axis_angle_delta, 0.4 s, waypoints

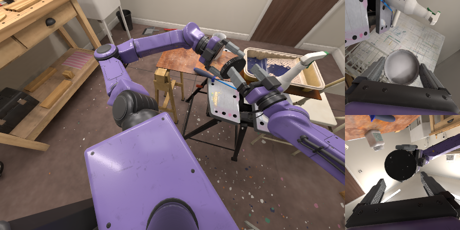R 459 219 1010, 21 98 0, -97 20 12, 94. L 466 276 983, 37 -91 -20, 34 -7 94, 91. Camera 81 56 1297, 22 40 -89, 87 -49 0

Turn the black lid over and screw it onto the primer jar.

right position: 0.8 3.2 -0.4
left position: 0.0 0.0 0.0; rotation: 0.91 -0.23 0.35 0.1; gripper: 8.1
